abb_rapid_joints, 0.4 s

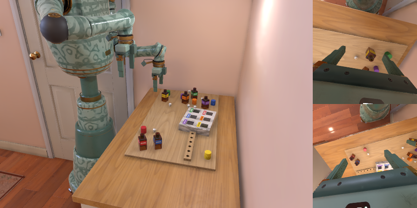R joints 71 55 -81 125 -139 110 -147, 346 -224 1177, 0 0 -100, 0 100 0, 110. L joints 16 -7 -19 85 43 -127 65, 401 93 982, 0 0 -100, 0 100 0, 110. Torso joints 570. Base. Camera 759 -1167 1526, -25 86 -45, 96 28 0
T_ROB_R: MoveAbsJ [71.3,55.4,-81.0,125.3,-138.6,110.2,-146.7], vmax, fine, tool0;
T_ROB_R: g_MoveTo 110.0;
T_ROB_L: MoveAbsJ [15.6,-7.1,-19.3,85.1,43.4,-127.0,65.2], vmax, fine, tool0;
T_ROB_L: g_MoveTo 110.0;
Set_torso [569.9];
Set_base [0.0,0.0,0.0];

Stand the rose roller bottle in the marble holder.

T_ROB_R: MoveAbsJ [71.2,55.4,-81.0,125.2,-138.7,110.1,-146.7], vmax, fine, tool0;
T_ROB_L: MoveAbsJ [16.0,-6.8,-19.8,86.5,45.8,-129.8,67.5], vmax, fine, tool0;
